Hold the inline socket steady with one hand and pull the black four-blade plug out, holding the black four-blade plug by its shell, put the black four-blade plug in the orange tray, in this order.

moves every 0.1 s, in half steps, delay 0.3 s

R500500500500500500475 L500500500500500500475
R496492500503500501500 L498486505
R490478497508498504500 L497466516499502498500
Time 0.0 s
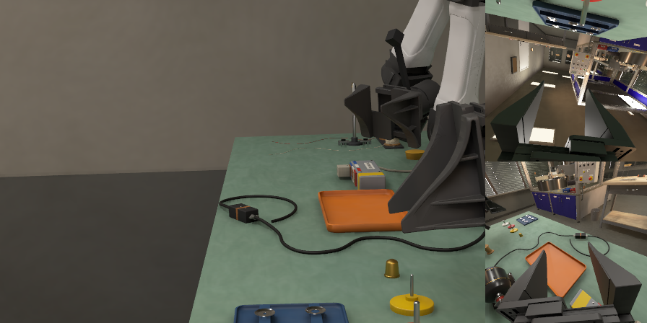C510 R546537584426519435434501575075 L536548433401516499501500400075

R476462494522486513500 L493442532499508496500
R464452488538468529500 L486424550500516494500
R447450483555452544500 L480420573498522490500
R435454479564440557500 L476424596497526486500
R421462478567434567500 L471436617496528484500
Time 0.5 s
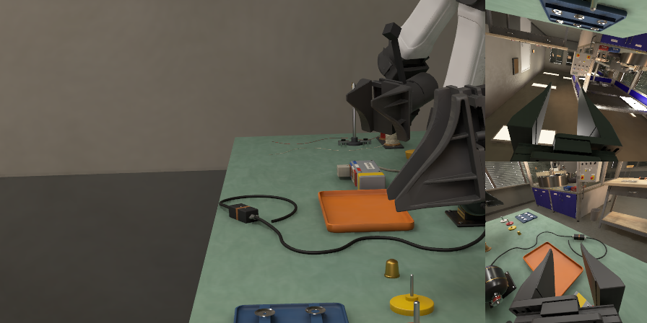C510 R544534583429521433431494572050 L536542437402518502498499400050

R413478477564432570500 L467454625496530482500
R410494476561430573500 L463478626496530482500
R409506478557428575500 L463496626494530483500
R409518478556426577500 L462506629494530483500
R411528477550426578500 L461508632494530483500
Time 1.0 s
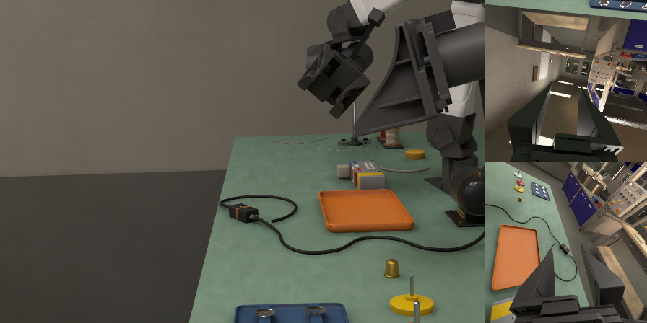C510 R532526579449529419423442527050 L530529456405526519480499402050

R414536474546424579500 L460514634492532484500
R414544474542424580500 L459524637492532484500
R418552473539426584500 L459538632492532484500
R422560473538428586500 L462548629490532484500
R431566474534426588500 L463558626490532484500
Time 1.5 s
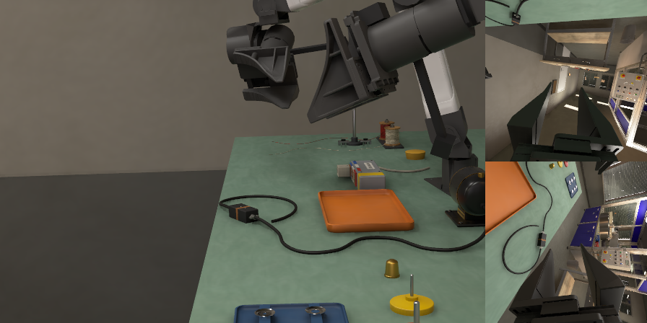C510 R511530574478543412479410462050 L521529486417539540456498410050

R437572474532422588500 L467566625488532485500
R448576474527418586500 L469574618489532487500
R460582472524414583500 L473580612489532487500
R473580472521414573500 L476584598489532487500
R482574475515418565500 L476584586489530487500
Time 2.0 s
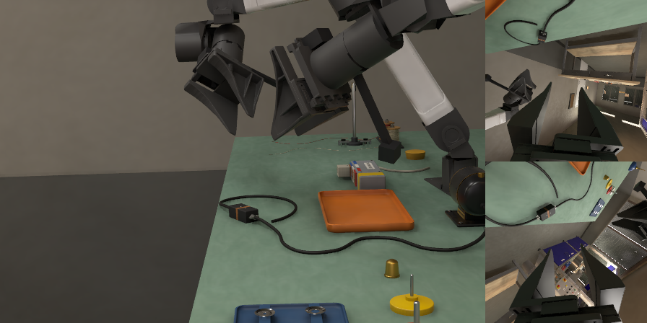C510 R497543569494557418558435451050 L512539513432550554437498422050

R487566477513424557500 L477582570490526489500
R491560482507432548500 L480578556492522490500
R499552485505442537500 L485570540493518492500
R502548489502450529500 L490560529493516494500
R504540492501462521500 L495548521494512496500
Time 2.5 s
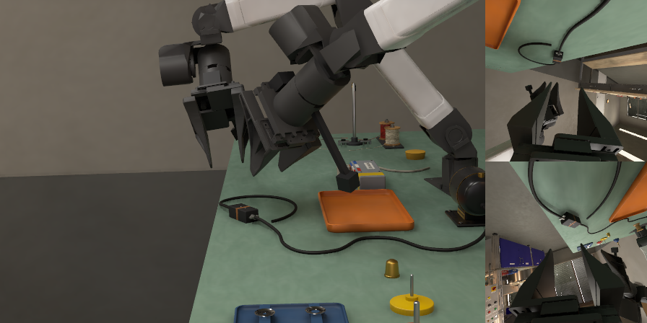C510 R492558563509568427598482496050 L507556532449559562422499438050

R504532494500472513500 L497536514497508497500
R505520496501484508500 L499524509
R503514497 L500514506499504498500
R504510499502496499500 L500506504
hold
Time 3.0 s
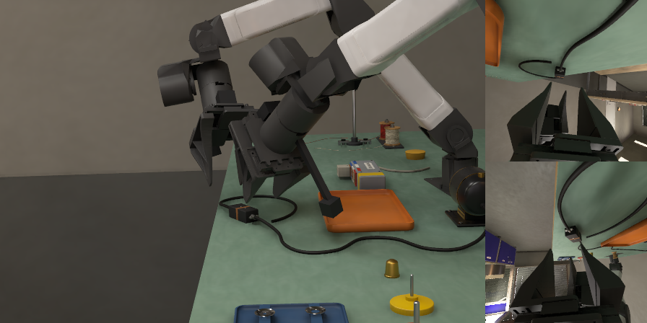C510 R492566561518571432597500526050 L504566536457563564417500445050

hold
L498502507
R504508499497502497500 L490508525500504500500
R508512499495504493500 L480514544501504497500
R513518495493506488500 L475524558501506497500
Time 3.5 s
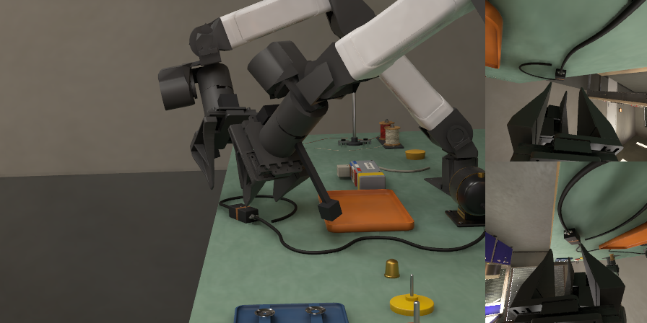C510 R492567561519571433596500528050 L504567537458564565416500445050

R514518497491508488500 L475532560501506497500
R511518500491510488500 L483538551501506497500
R510518503494508489500 L489540538
R507512502495506491500 L494536524501504497500
R504508500495504493500 L497530514
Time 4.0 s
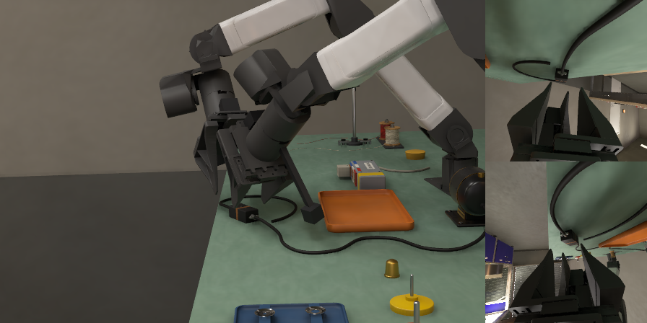C510 R494568561520568430597497525050 L500570545460563566415501447050

R504506500496504495500 L500520513
hold
R503506501
hold
R500504500
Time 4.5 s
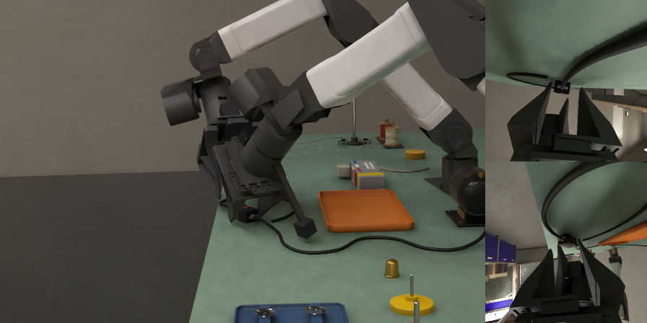C510 R495570561521564426597493521050 L498576550462563567414502449050

L505502507
L508504510
L510506509
L509506507
L508506504
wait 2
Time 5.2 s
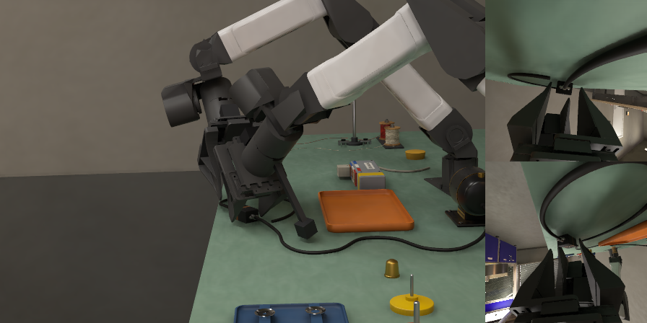C510 R495571561521564426597492521050 L499576551462563568414502450050

hold
L503502501500498500460
L503502501500498500460
L503502501500500500463
L504502500
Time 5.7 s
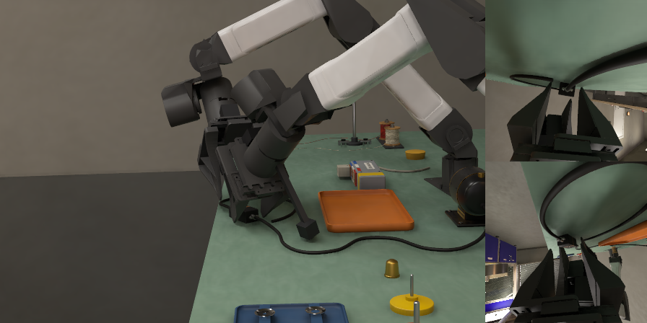C510 R495571561521564426597492521050 L500577552462563568414502450048

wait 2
R501508497497502499500 L504502500500506500500
R504518492495502498500 L503502497500516500500
R504524488494504496500 L504500499500528500500
R505524483492504495500 L500500496500540500500
R503522480492504495500 L494498496501542502500
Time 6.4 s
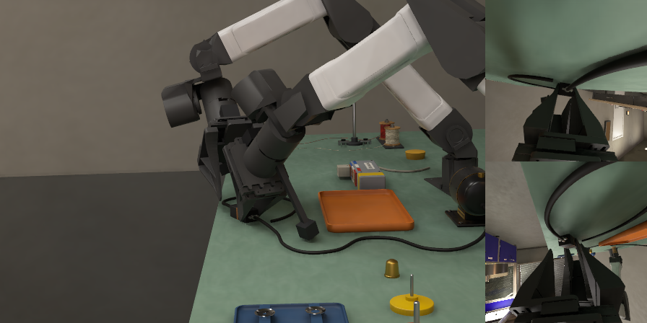C510 R495571560521564426597493521050 L499577551462562568413502450024

R505520479492502495500 L492498495501536502500
R503516480494502496500 L494496496501526502500
R505512483 L496496500
R504508488497502497500
hold
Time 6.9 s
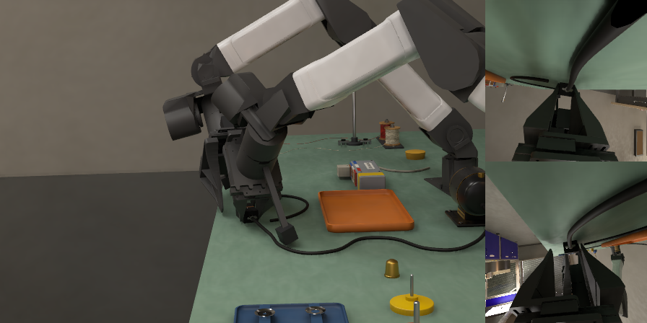C510 R496575557521559422598491520050 L499577550480563575403501474024

hold
hold
R508502497
R514500497
R518498496
R515496499
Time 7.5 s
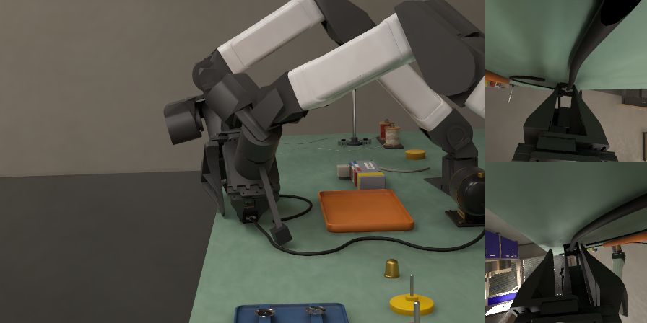C510 R496576556521558421598490519050 L499577550483563576403501477024

R510496498
hold
hold
hold
R503496497500500500460
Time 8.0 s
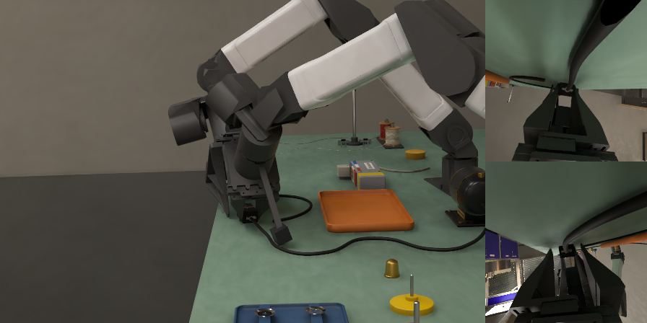C510 R499576556521558421598490519050 L499577550483563576403501477024

R503496497500500500460
R501496497498500501460
R501496497498500501474
hold
R501496497
hold
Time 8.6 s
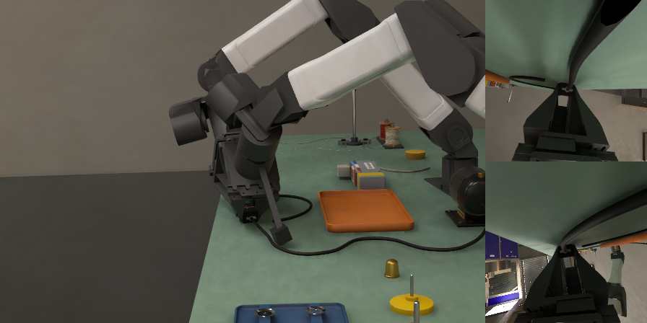C510 R499576556521558421598490518025 L499577550483563576403501478024

hold
R501492502501500502500 L494496496500500500500
R497486510503502503500 L494494485495500498500
R493476526508502504500 L496492465486496492500
R484466550513504506500 L496488437477492483500
R477466577521508509500 L495490410466486476500
R470474603528510513500 L493500383458482473500
R465494626535512515500 L496518356452478467500
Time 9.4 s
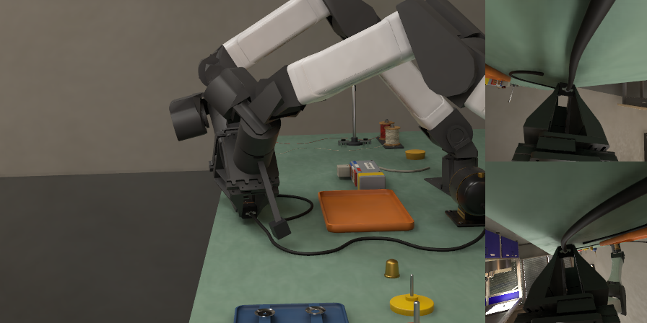C510 R499574556520558421598491518024 L499575550484564575402501478024

R466516645543514512500 L498538332444472465500
R467534659547514512500 L502552314441468460500
R470548669551514511500 L503562301436466460500
R470552673554514512500 L506564295435464458500
L508566295
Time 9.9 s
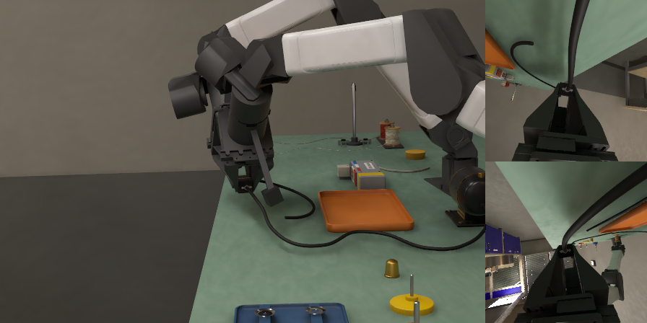C510 R497565558517557420599492515024 L498566548487569571402502480024

R473554670
hold
hold
hold
R473558676559512510500 L511570281433458457500
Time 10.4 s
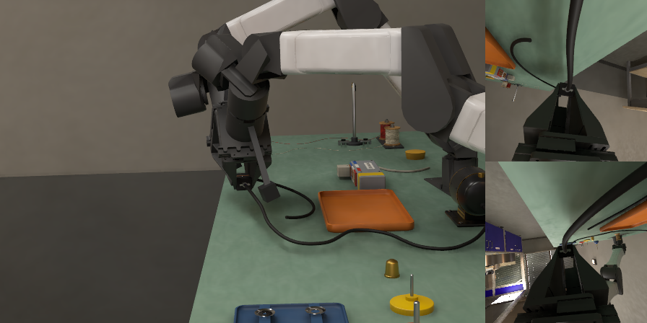C510 R496564559515556419599493513024 L497565548488570571402502482024

R472560683562512511500 L512568272430458455500
R476548656 L509558299
L516528398466482478500
L531510480
hold
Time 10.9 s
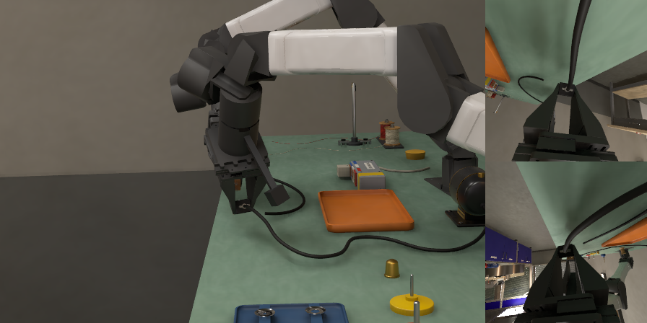C510 R493570579507571430600495504024 L496571526489584553406510466024

hold
R497504503
hold
R496498501 L499498503501500502500
R498476501503496501500 L499494520506500504500
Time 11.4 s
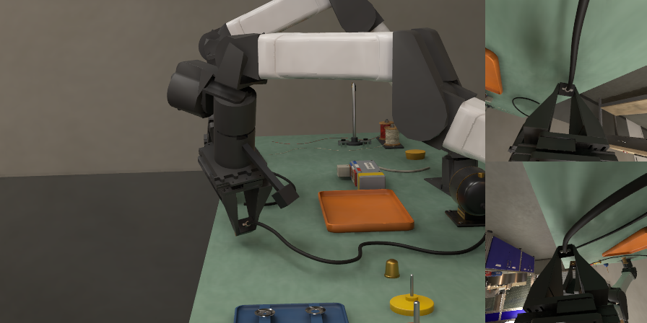C510 R493571582508576435600495506024 L499574519494590544408512462024

R502448499503494501500 L499488539512500508500
R512418491503494508500 L500480564520500514500
R524400483503496514500 L503474584526500518500
R542390470502496516500 L504476592529500521500
R559392457502494516500 L505484594530500523500
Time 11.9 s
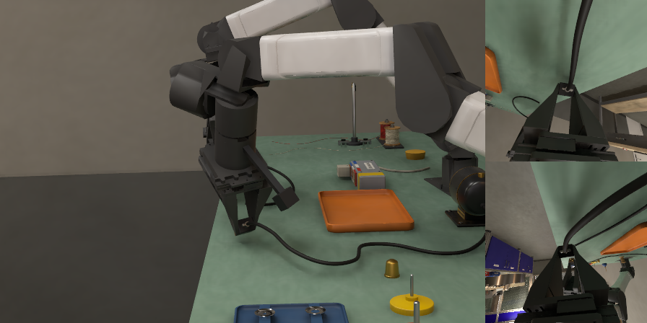C510 R493567582509576436600495508024 L499574523491588547408511462024

R581414442499492509500 L505496588529500521500
R595436433498488501500 L504506581528500517500
R603458432496486495500 L504512569525500516500
R599470434497486492500 L503514554521500516500
R586480445497488492500 L501514538517500513500
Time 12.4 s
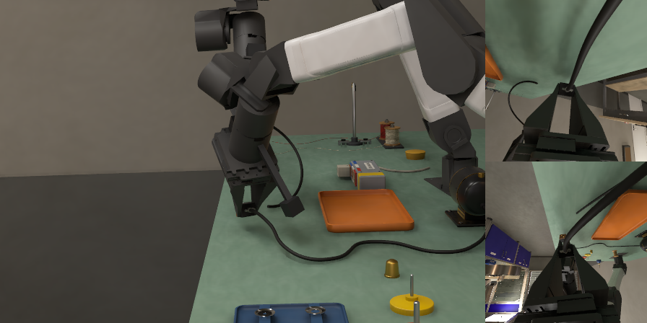C510 R502548575503578437599505511024 L499572540480576562407505463024

R568488458498490494500 L499512526514500510500
R544494475 L499504515
R526496488499496496500 L506502504503500503500
hold
hold
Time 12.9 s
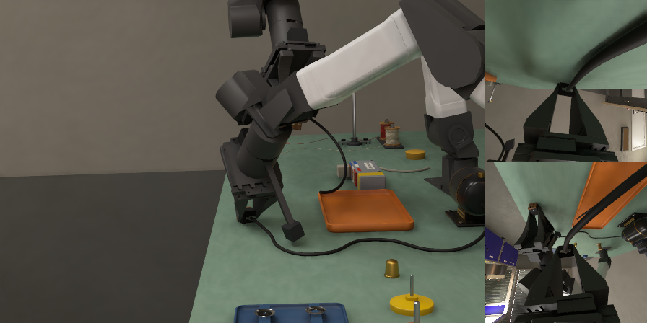C510 R521542562512576436598502522024 L499577551472563572407501463024

hold
hold
hold
hold
hold
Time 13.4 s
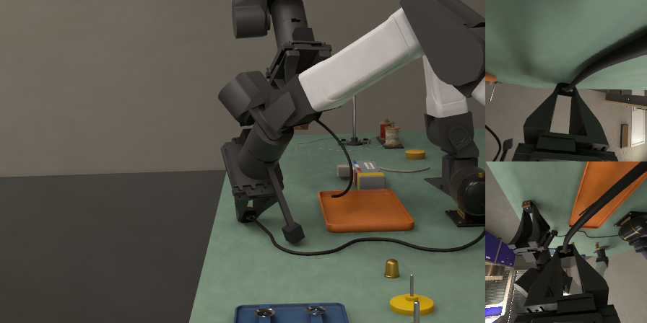C510 R522542562514576437597501522024 L499577551471562573407501463024

hold
hold
hold
hold
L506502500499500498528
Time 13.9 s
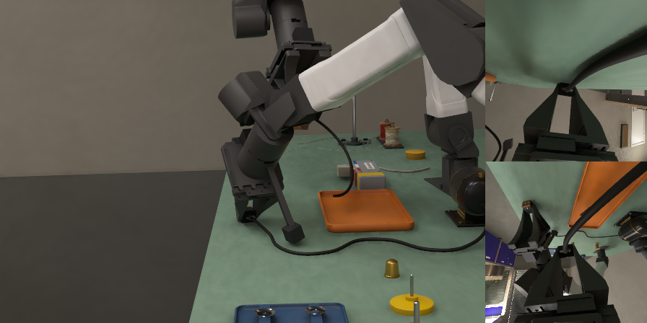C510 R522542562514576437597501522024 L499577551471562573407501463024

hold
hold
hold
hold
R515496484
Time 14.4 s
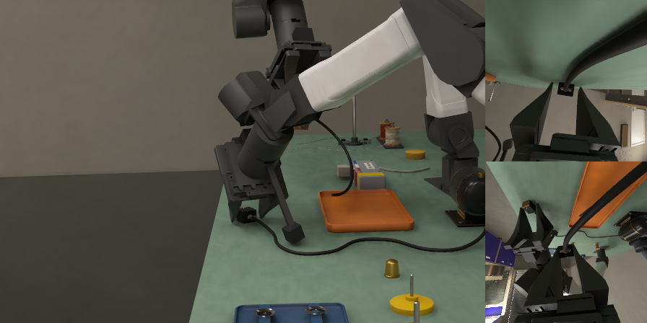C510 R522542562514576437597501522024 L499577551471562573407501463046

R534492464496496500500
R560492442492490496500 L511488490495502498500
R577494425491484493500 L520468473490502495500
R579520426490482489500 L533442452485502493500
R566560437490482489500 L540418430480500492500
R543596461490484489500 L543408409478500491500
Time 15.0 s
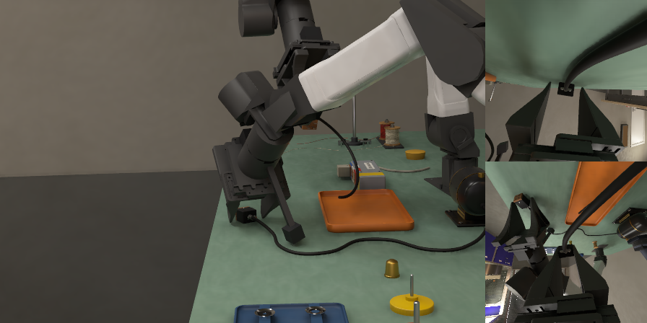C510 R527541557516575436597501525024 L499576551471563573407501463052

R523614476490484489500 L547414395475498490500
R512612487490486489500 L554424386472498489500
R509604490490486491500 L563432383472500489500
R509588495491488493500 L562442396475500490500
R504572500493492494500 L554454414480500492500
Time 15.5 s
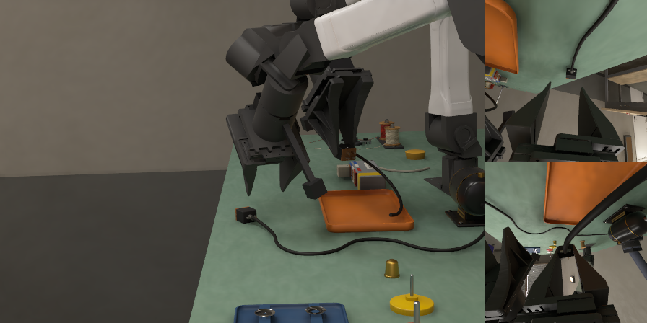C510 R539555546530569434593496537024 L507562536476574563407501463052

R503550503496494495500 L536470442487500494500
L520484467492500496500
R502510499497500497500 L507492485
R502504499
hold
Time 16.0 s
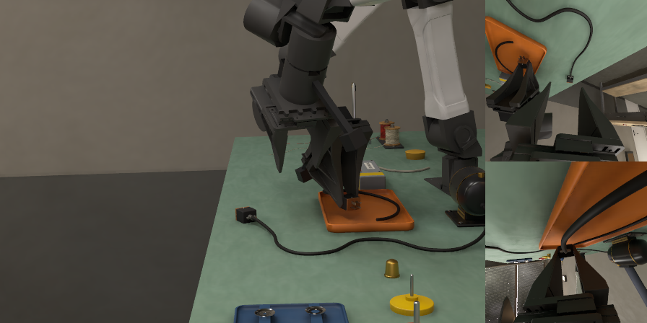C510 R540572545538564433589493545024 L518551518481584551407502463052

hold
hold
R501510497
R502516499
R500518500
